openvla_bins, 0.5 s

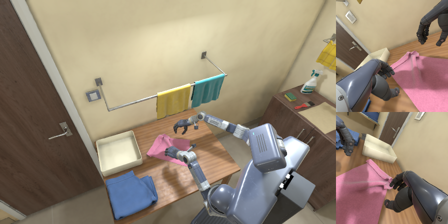R 92 164 1596, -22 75 63, -97 -25 -5, 40, tips 15 19 125, 21 74 125, 4 74 125, -13 75 121, -27 76 109. L 35 307 1452, -11 48 87, 76 60 -24, 40, tips 15 -19 124, 21 -74 125, 4 -74 126, -12 -74 121, -27 -77 109. Base. Camera 2159, 0 -70 -72

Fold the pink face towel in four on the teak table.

168 145 135 128 134 111 106 128 128 128 128 128 128 128 128 128 128 128 128 128 128 128 177 149 132 115 132 112 106 128 128 128 128 128 128 128 128 128 128 128 128 128 128 128 128 128 128
